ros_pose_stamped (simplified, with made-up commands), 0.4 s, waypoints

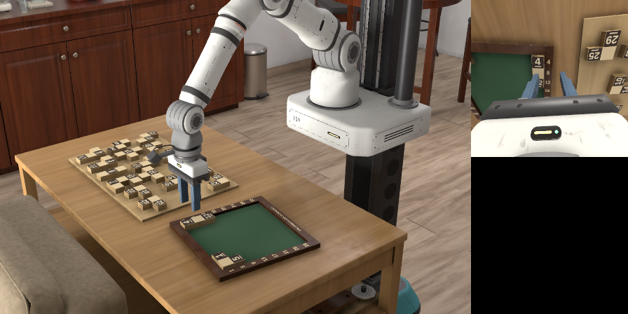R 656 105 60, 0 0 -100, -1 -100 0, 42. Base. Camera 1389 1277 835, -54 -72 -43, -80 60 -2
pose: {position: {x: 0.6560, y: 0.1054, z: 0.0598}, orientation: {x: 1.000, y: -0.003, z: -0.002, w: 0.000}}
gripper: {position: 0.0419}
base: {forward: 0.0000, left: 0.0000, turn_left: 0.000}

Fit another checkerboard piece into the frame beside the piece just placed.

pose: {position: {x: 0.6708, y: -0.0083, z: 0.0631}, orientation: {x: 0.967, y: 0.254, z: -0.003, w: -0.002}}
gripper: {position: 0.0925}
base: {forward: 0.0002, left: 0.0000, turn_left: 0.000}
